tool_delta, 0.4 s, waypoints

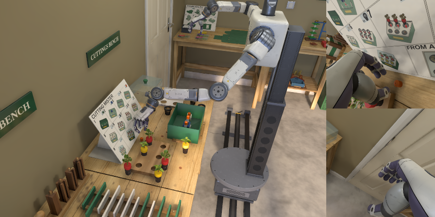R 264 591 2015, 0 100 0, -97 0 26, 65, tips 15 7 125, 21 87 125, 4 87 125, -12 88 122, -27 88 109. L -99 896 1166, 6 98 -20, 87 5 48, 26, tips 15 -26 124, 24 -67 126, 7 -68 125, -10 -40 66, -21 -39 59. Base. Camera 1771, 1 54 84, 100 -2 0

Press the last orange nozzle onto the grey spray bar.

R500500500500500500499t501499500m500500500r500500500l500502500 L504501523500500500499t500500500i500500499m500500499r500500500l500500500 B500500500
